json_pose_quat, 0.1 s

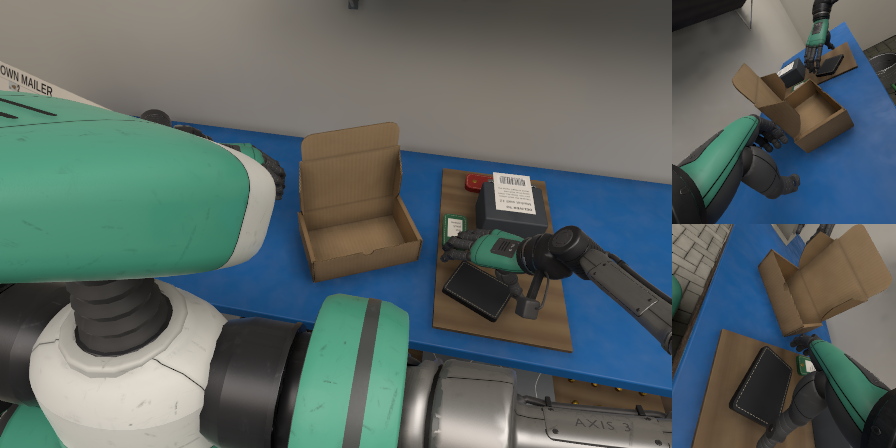R 424 -389 847, 20 -9 -98, 47 88 1, 96, tips 15 -30 113, 21 123 112, 4 124 113, -13 124 110, -29 119 90. L 472 43 925, 9 -19 -98, -45 87 -21, 50, tips 15 -14 124, 21 -79 125, 4 -79 126, -13 -80 121, -27 -82 110. Base. Camera -81 -216 1513, 65 13 -74, 20 -98 0
{"right": {"position": [0.424, -0.389, 0.847], "rotation": [0.106, 0.239, 0.965, -0.019], "gripper": 0.096, "thumb": [0.015, -0.030, 0.113], "index": [0.021, 0.123, 0.112], "middle": [0.004, 0.124, 0.113], "ring": [-0.013, 0.124, 0.110], "little": [-0.029, 0.119, 0.090]}, "left": {"position": [0.472, 0.043, 0.925], "rotation": [0.022, -0.234, 0.967, -0.101], "gripper": 0.050, "thumb": [0.015, -0.014, 0.124], "index": [0.021, -0.079, 0.125], "middle": [0.004, -0.079, 0.126], "ring": [-0.013, -0.080, 0.121], "little": [-0.027, -0.082, 0.110]}, "base": [0.000, 0.000, 0.000]}

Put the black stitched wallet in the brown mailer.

{"right": {"position": [0.425, -0.389, 0.822], "rotation": [0.106, 0.232, 0.967, -0.017], "thumb": [0.015, -0.028, 0.113], "index": [0.021, 0.119, 0.116], "middle": [0.004, 0.120, 0.117], "ring": [-0.013, 0.120, 0.114], "little": [-0.028, 0.117, 0.092]}, "left": {"index": [0.020, -0.079, 0.125]}}
